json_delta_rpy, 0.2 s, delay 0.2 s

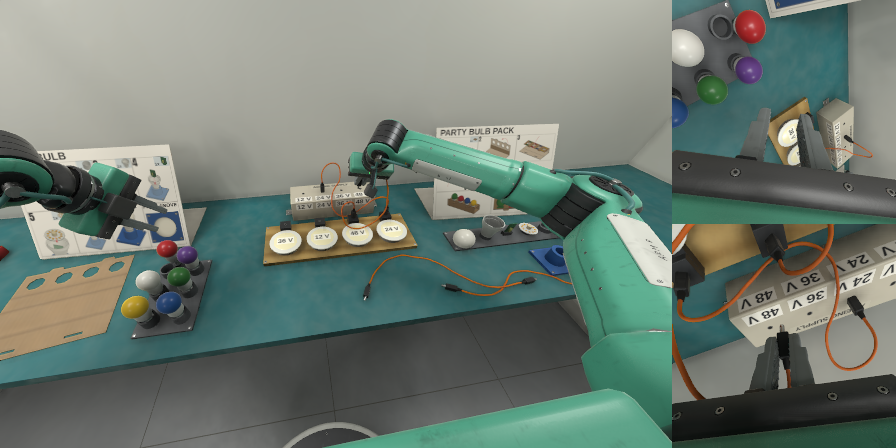R 735 -178 146, 57 9 -82, 7 98 16, 11. L 553 293 219, 49 -24 -84, 72 -43 54, 28. Base. Camera 137 -12 539, 73 -11 -68, -15 -99 0

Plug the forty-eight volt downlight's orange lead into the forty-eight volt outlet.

{"right": {"position": {"x": 8.2, "y": -2.7, "z": -15.8}, "rotation": {"roll": -1.2, "pitch": -2.0, "yaw": 0.8}, "grip": 0.00}}
